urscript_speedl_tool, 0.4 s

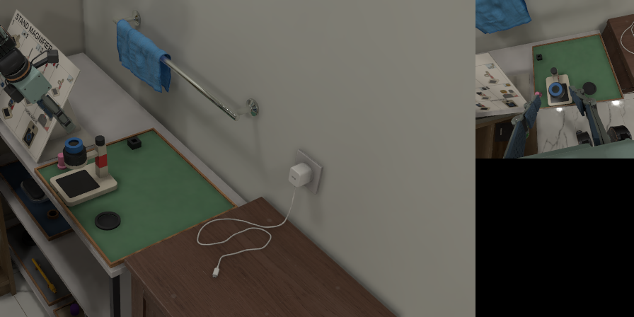R -352 934 1325, 35 88 34, 70 0 -71, 70. Base. Camera 1933, 6 61 79, 100 -9 0

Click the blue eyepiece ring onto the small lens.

halt
